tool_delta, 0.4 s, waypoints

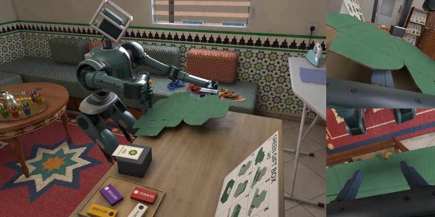R -112 717 1343, 6 100 -2, 40 0 92, 80. L 239 666 1335, -38 8 -92, -92 -1 38, 0. Base. Camera 725, -1 47 88, 100 2 0

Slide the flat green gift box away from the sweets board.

R484500466500480500500 L501499504500500500501 B500500500
